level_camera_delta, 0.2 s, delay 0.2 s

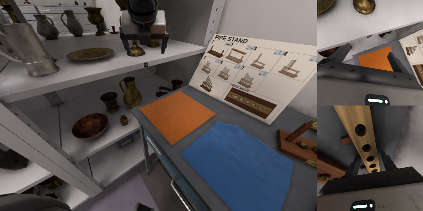R 712 351 212, 33 93 -15, 75 -17 64, 60. L -45 102 430, -6 78 63, 100 0 10, 110. Base. Camera 1192, 0 64 77, 100 0 0

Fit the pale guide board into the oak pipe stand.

R500500501501501499475 L500500500 B500500500
